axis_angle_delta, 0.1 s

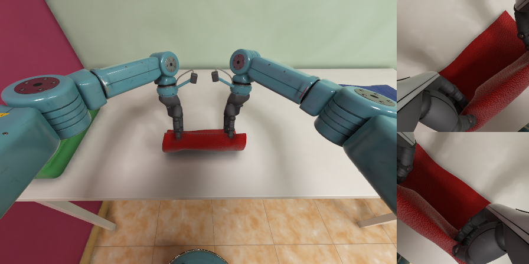R 499 -104 888, -87 8 -49, 50 0 -87, 3, tips 15 40 123, 21 57 124, 4 58 123. L 499 67 883, -87 -9 -49, -49 0 87, 10, tips 17 -36 124, 21 -61 125, 4 -60 124. Base. Head 0 50. Camera 172 0 1292, 64 0 -77, 0 -100 0

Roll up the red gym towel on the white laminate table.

right position: -0.3 0.0 -0.5; gripper: 0.0; thumb: 0.2 1.0 -0.4; index: -0.1 -0.7 -0.2; middle: 0.0 -0.1 0.0
left position: -0.4 0.0 -0.4; rotation: -0.10 0.90 0.42 0.1; gripper: 0.0; thumb: 0.0 -1.4 -0.5; index: 0.0 0.9 -0.3; middle: 0.0 0.3 0.0
base: 0.0 0.0 0.0
